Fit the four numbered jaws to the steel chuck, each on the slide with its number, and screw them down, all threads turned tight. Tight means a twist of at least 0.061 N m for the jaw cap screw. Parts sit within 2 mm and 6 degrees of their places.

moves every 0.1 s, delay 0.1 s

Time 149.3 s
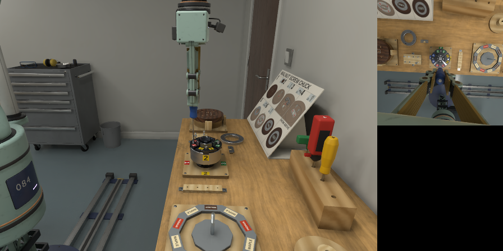C522 R503549428500600500479500402025e409393423

R500501500500541500500
R500501500500541500500
R500501500500541500500
R500501500500541500500
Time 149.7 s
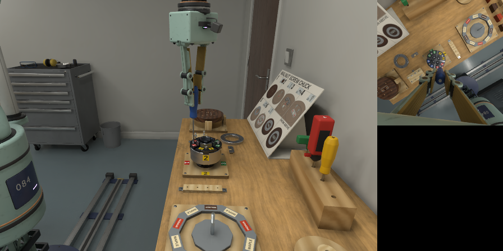C522 R503549428500600500421500439025e409393423

R500501500500541500500
R500501500500541500500
R500501500500541500500
R500501500500541500500
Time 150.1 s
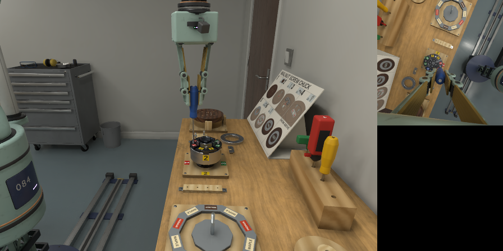C522 R503549428500600500400500497025e409393423

R500501500500541500500
R500501500500541500500
R500501500500541500500
R500501500500541500500
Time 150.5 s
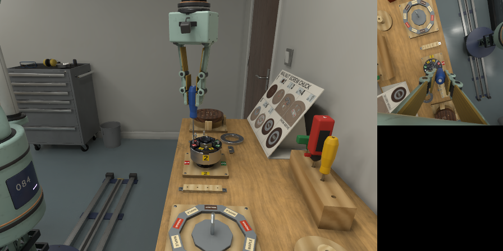C522 R503549428500600500417500556025e409393423

R501501500500540500500
R501501500500535500500
R500501500500529500500
R500501500500521500500
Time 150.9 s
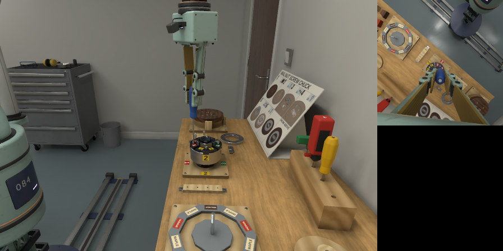C522 R503549428500600500455500590025e409393423

R500501500500513500500
R500501500500507500500
hold
hold
